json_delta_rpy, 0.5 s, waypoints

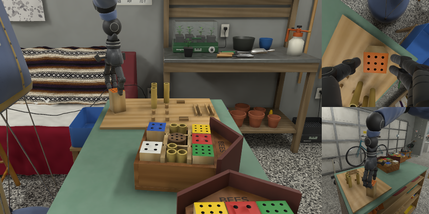R 533 154 953, 0 0 -100, -50 86 0, 70, tips 0 -47 176, 15 45 178, -15 46 178. Base. Camera 719 -958 1319, 1 92 -38, 100 -1 0

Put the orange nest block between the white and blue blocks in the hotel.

{"arm": {"position": {"x": -0.5, "y": 0.1, "z": -3.0}, "rotation": {"roll": -0.3, "pitch": -0.1, "yaw": -0.3}, "grip": 0.41, "thumb": {"thumb_x": 0.0, "thumb_y": 4.5, "thumb_z": 0.0}, "index": {"index_x": 0.0, "index_y": -4.5, "index_z": 0.0}, "middle": {"middle_x": 0.0, "middle_y": -4.5, "middle_z": 0.0}}, "base": {"forward": -0.2, "left": 0.1, "turn_left": 0.0}}
